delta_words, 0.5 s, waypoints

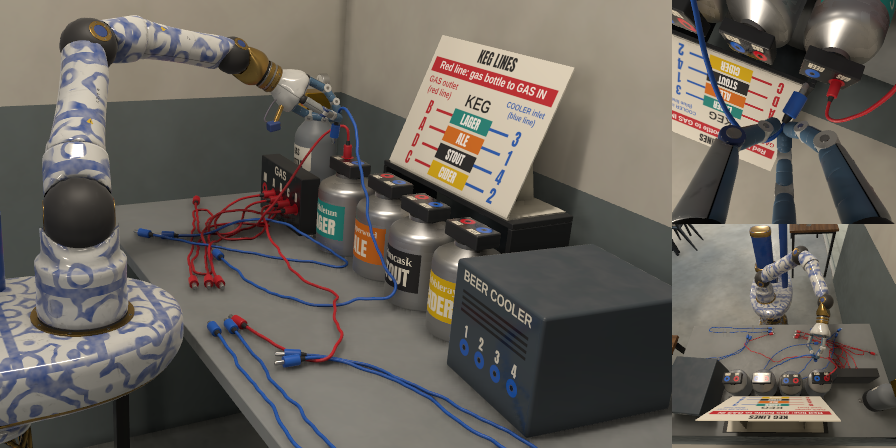R 20 395 1815, 84 48 25, -24 -8 97, 3, tips 0 -13 147, 4 6 147, -7 5 146. Base. Camera 1478, 2 33 94, 100 -6 0

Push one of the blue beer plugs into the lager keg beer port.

R right 44 down 35 away 35 cw 2 tipright 5 close 3t500511495i488491492m510494494 B500500500
